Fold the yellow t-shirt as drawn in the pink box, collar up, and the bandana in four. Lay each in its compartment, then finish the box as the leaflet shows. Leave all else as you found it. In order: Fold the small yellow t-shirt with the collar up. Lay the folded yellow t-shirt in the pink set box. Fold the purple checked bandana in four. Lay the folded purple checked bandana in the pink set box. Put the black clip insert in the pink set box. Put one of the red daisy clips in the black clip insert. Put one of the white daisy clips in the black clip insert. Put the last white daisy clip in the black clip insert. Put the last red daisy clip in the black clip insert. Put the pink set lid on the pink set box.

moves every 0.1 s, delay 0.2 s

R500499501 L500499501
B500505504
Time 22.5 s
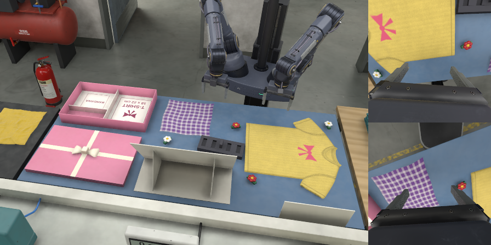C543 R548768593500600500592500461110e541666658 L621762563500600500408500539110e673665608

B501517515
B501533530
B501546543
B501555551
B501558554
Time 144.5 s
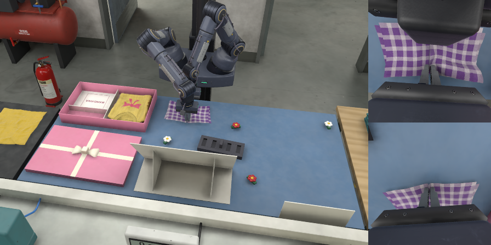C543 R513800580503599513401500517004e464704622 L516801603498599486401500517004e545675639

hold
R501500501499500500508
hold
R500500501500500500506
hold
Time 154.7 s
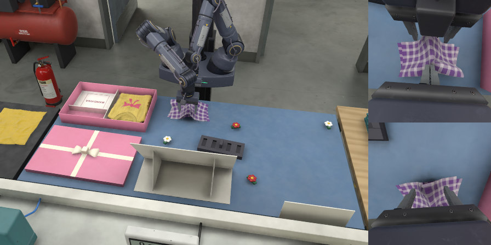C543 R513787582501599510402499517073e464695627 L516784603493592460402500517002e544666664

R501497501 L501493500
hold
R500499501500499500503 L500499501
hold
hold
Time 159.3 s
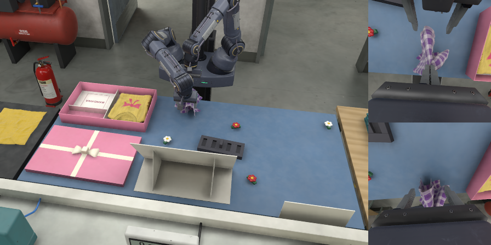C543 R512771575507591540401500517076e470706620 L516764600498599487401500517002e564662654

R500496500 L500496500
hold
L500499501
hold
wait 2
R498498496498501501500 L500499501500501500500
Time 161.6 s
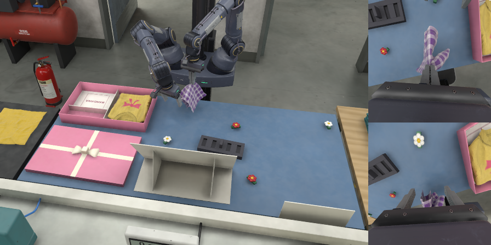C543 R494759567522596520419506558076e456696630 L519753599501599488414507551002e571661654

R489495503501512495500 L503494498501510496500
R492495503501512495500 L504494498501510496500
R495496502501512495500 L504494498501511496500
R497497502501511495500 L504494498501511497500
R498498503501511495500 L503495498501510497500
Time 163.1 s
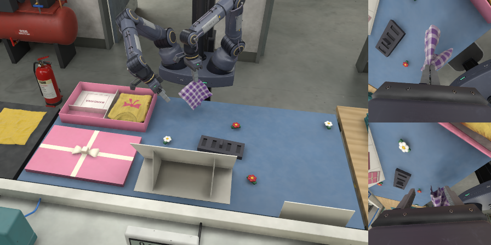C543 R486755573556583503471517594076e437689647 L523746594517598490458516589002e569663650

R502498514503509492500 L503496498503511494500
R502498515503509492500 L503495497503512494500
R502498515503509492500 L503496498503511494500
R503498516504509492500 L503496498503511494500
R503499517504509492500 L502497498503512493500
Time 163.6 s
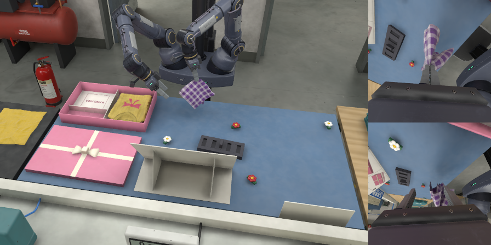C543 R487754580566575497489514598073e432686655 L524744593525596491479514597002e567664647

R503499517504508491497 L503496497504512493500
R503498518504507491500 L503496497504511493500
R504499518504507491500 L503497498505511493500
R504499518504507492500 L502497498505511493500
R504499517504506492500 L502497498504510494500
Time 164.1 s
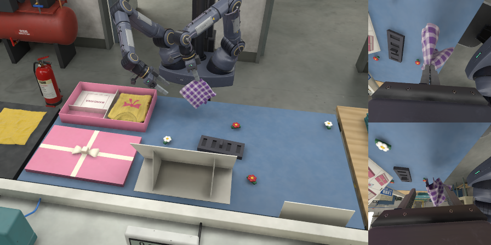C543 R488754588576564491506507600070e427684663 L525742591534594492500509600002e563666645

R503499514503505493500 L502497499503508495500
R502499511502504495500 L502498499503506496500
R502499506501502497500 L502499500
hold
hold
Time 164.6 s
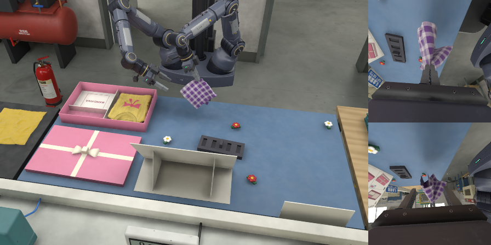C543 R489754595582555486516500599070e425683670 L526741590543590492516501599002e560668643

R501499501
hold
hold
hold
hold
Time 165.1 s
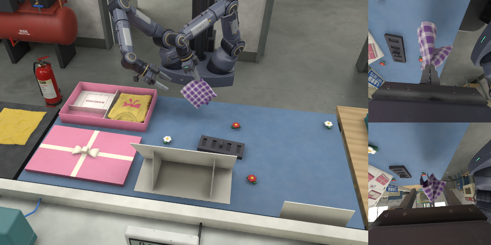C543 R489754596583554486517500599070e424683670 L526741590543590492517500599002e560668642

hold
L502500501
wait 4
R505500500500500499500 L505499500500501498500
R509501499500500497500 L509499499499501496500
R515503498499500495500 L514499498499500494500
R518503497498500495500 L517499498498500492500
R521503496499500494500 L519499498498500490500
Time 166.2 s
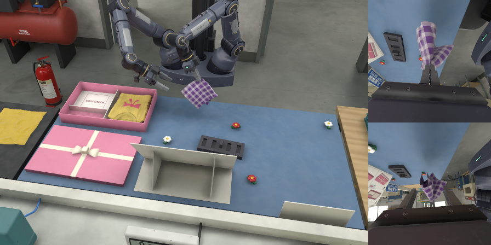C543 R491754595584552486517499599070e424684669 L528741589545589492518500598002e560668642

R522503495499500493500 L520499498498500490500
R522504495499500493500 L521500497498500490500
R522504495498500493500 L521500497498500490500
R523504496498500493500 L521499497498500489500
R522504496499501493500 L520499497498500489500
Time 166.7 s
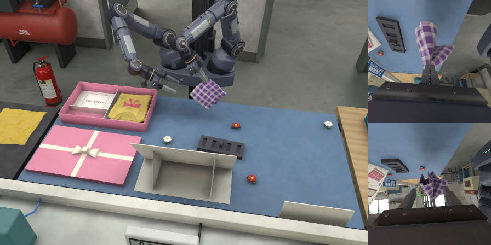C543 R501756593589542485517499599070e421691663 L537741588559580489517500598002e559668643

R522504496499500493500 L520499497499500489500
R523504495498500493500 L521499498499500490500
R522504495498500493500 L520499498498500490500
R520503496499500493500 L519499498498500491500
R516502497499501494500 L515499498498500492500
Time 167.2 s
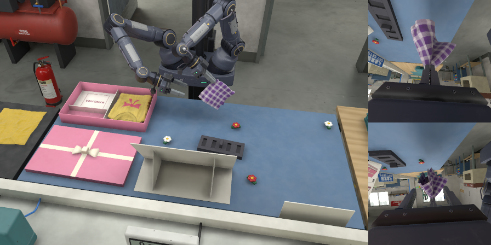C543 R512759590594530484517500599070e418702655 L547741586573568488517499598002e557669642

R512502498 L512500499499500494500
R507501500499500498500 L507500500
hold
R500499501500500500500
R500499501
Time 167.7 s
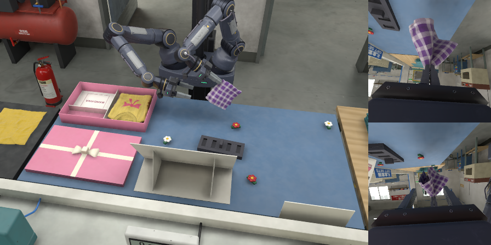C543 R519760588596522483517500599070e416710650 L554741585580558486517500598002e556669642

hold
hold
hold
hold
hold
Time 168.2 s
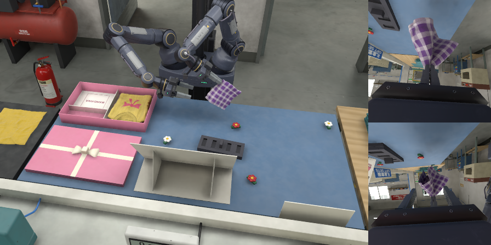C543 R519760588596522484517500599070e416710650 L554741585580558486517500598002e556669642

R505499498500500500504
R509499496500500500512
R513499493
R516499491500500500516
R520499490
R522499492
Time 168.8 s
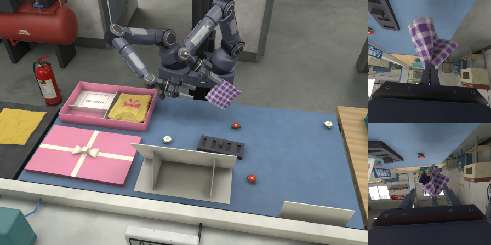C543 R522760586596522484517500599077e418711648 L553741585580558486517500598002e556669642

R522499494
R522498496
R523498496 L501499501
R523498496
R523499496
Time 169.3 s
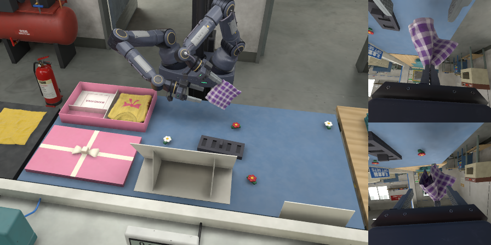C543 R533759582596522484517500599086e423713640 L554741585580558486517500598002e556669642

R522499497
R522499497
R521498497
R517498498
R513499499
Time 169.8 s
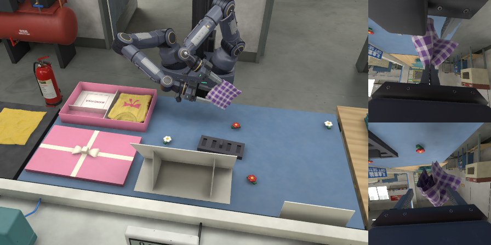C543 R544759580596522484517500599086e430715634 L554741585580558486517500598002e556669642

R507499500
hold
hold
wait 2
R501499501500500500492
hold
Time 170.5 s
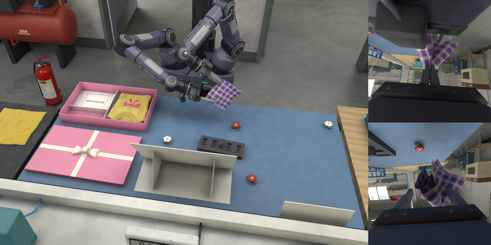C543 R548759579596522484517500599086e433716631 L554741585580558486517500598002e556669642

hold
R500500500
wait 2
R501499501500501500492
hold
R501499501500500500493
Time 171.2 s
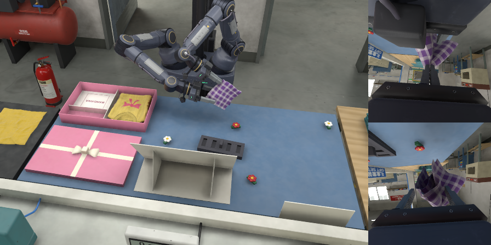C543 R548759579596522484517500599078e433716631 L554741585580558486517500598002e556669642

R500499500
hold
hold
hold
R501499501499500500492
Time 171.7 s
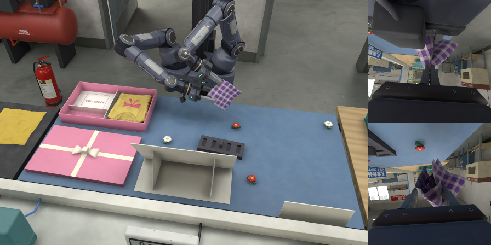C543 R548759579596522483517499599063e433716631 L554741585580558486517500598002e556669642

hold
hold
hold
R500499500500500500492
hold
hold
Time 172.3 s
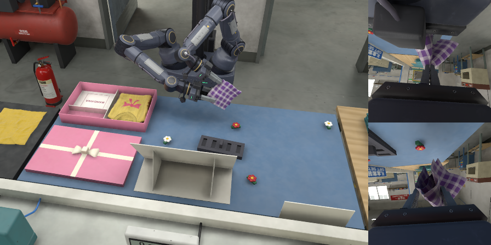C543 R548759579596522483517500599055e433716631 L554741585580558486517500598002e556669642

R501500501
R501500501500500501490
R501499501500500500490
hold
hold
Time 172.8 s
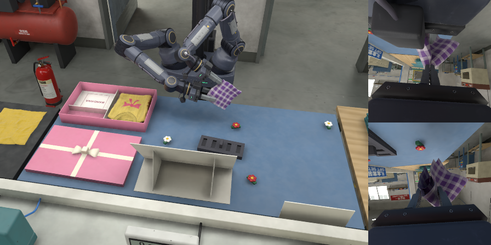C543 R548759579596522483517500599037e433716631 L554741585580558486517500598002e556669642

hold
R500500501500500501490
R500500500500500501490
R501499500500500500504
hold
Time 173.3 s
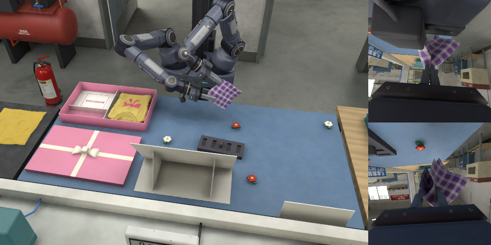C543 R548759578596522483517500599027e433716631 L554741585580558486517500598002e556669642

hold
hold
R500500501500500500490
R500500501500500500490
R500500501500500500490
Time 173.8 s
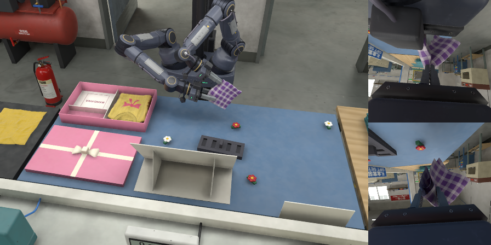C543 R548759578596522483517500599031e433716631 L554741585580558486517500598002e556669642

R501499501
hold
hold
R500499501500500500490
R500499501500500500490
R500499501500500500490
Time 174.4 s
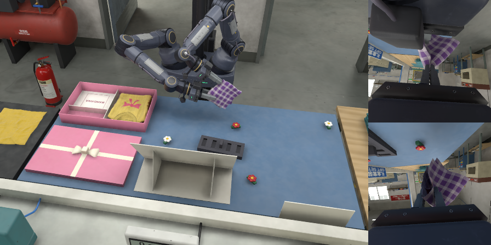C543 R548759578596522483517500599021e433716630 L554741585580558486517500598002e556669642

hold
R501500501
hold
R501500501499500500504
hold
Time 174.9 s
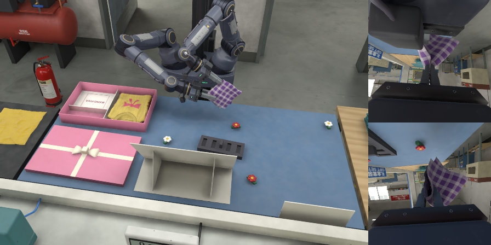C543 R548759578596522483517500599012e433716631 L554741585580558486517500598002e556669642

R500499501500500501496
hold
hold
hold
hold
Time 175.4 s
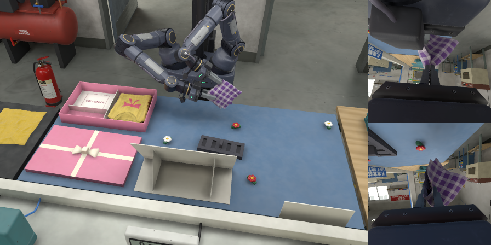C543 R548759578596522483517500599016e433716631 L554741585580558486517500598002e556669642

R501500501500500500503
R501500501500500500495
hold
hold
hold
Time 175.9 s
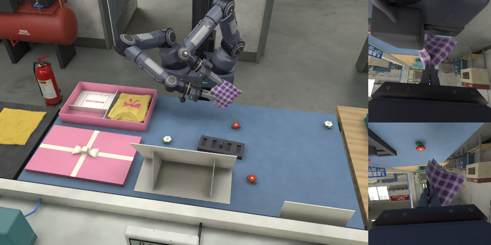C543 R548759578596522483517500599007e433716631 L554741585580558486517500598002e556669642

hold
hold
hold
hold
hold
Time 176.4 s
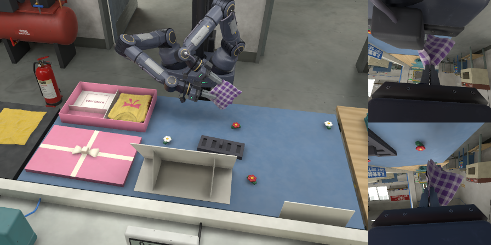C543 R548759578596522483517500599003e433716631 L554741585580558486517500598002e556669642

hold
hold
hold
hold
R497499502500501501500 L499500502501500502500
R493499503500501504500 L497500502501500504500
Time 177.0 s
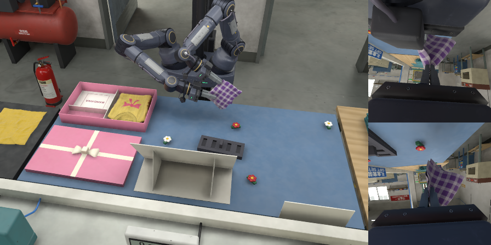C543 R548759578596522483517500599003e433716631 L554741585580558486517500598002e556669642

R488498504501500506500 L494500503501500507500
R486498505502499508500 L492500504501500510500
R483498506502500509500 L491501505502500511500
R483498507502500510500 L491501505502500511500
R483498507502500510500 L491501505502500512500
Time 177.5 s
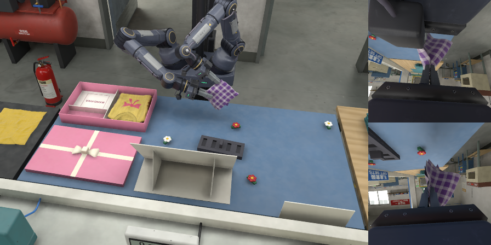C543 R543758580594531483517500598003e433708634 L551741586573567487517500598002e558668642

R483498507502500511500 L491501505502500512500
R483498508501500511500 L491502505502500512500
R484497508501500510500 L491502505502500511500
R484497509502500510500 L490501504502500512500
R484497509502500510500 L491501504502500511500
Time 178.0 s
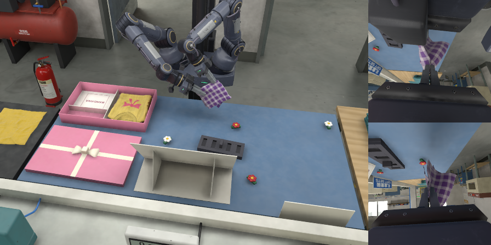C543 R534757583586548484518501598003e437692642 L545743587558581490517500599002e564666644

R485497510502500510500 L491501504502500512500
R485497510502500510500 L490501505502500512500
R486497510502499510500 L491501505502500511500
R485497509502499510500 L491501504502500511500
R486497509502500511500 L491501505502500512500
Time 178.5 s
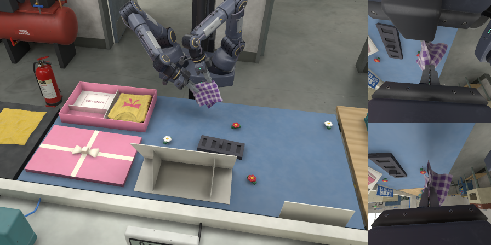C543 R526756587577563486518500598003e442681651 L540743589540591493517500599002e570665645

R486496510501500511500 L490501505502500512500
R487496510501500510500 L490502505502500512500
R487496509502500510500 L490502504502500512500
R487496508502500510500 L491501504502500512500
R488496508502500510500 L491501505502500512500
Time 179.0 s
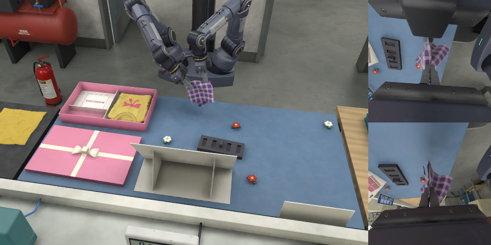C543 R519755592564576488518501598003e447673659 L535744591521598496517500599002e576664646

R488496508502500510500 L490501505502500511500
R488496508502500511500 L490501505502500511500
R488495507501500511500 L490501504502500511500
R488495507501500510500 L491501505502500512500
R489496506502500509500 L491501505502501512500
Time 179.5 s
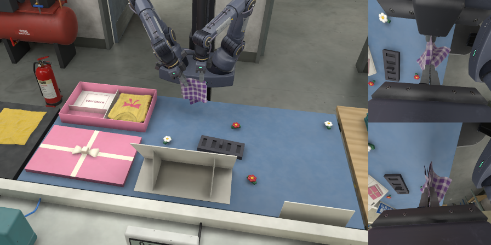C543 R512753595549587491518500598003e451669664 L530745593500600500517500599002e581663647

R490496506502500509500 L491501504502500511500
R492497504502500508500 L492501503501500509500
R494497503501500506500 L495500503501500506500
R497498502 L498499502
L499500501500500501500
